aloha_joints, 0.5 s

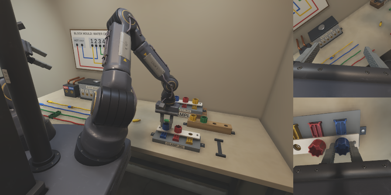R joints -28 53 -73 120 56 41 -66, 354 -349 63, 0 0 -100, 15 99 0, 33. L joints -1 -41 -11 134 14 41 100, 312 239 368, 74 -37 -57, -63 -69 -37, 110. Torso joints 558. Base. Camera -327 -375 491, 91 17 -38, 19 -98 2
[-0.018, -0.716, -0.199, 2.345, 0.252, 0.715, 1.743, 1.00, -0.483, 0.928, -1.281, 2.087, 0.984, 0.714, -1.158, 0.30, 0.558, 0.000, 0.000, 0.000]

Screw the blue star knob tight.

[-0.019, -0.716, -0.200, 2.346, 0.253, 0.715, 1.742, 1.00, -0.521, 1.102, -1.423, 2.086, 1.173, 0.884, -0.252, 0.00, 0.558, 0.000, 0.000, 0.000]
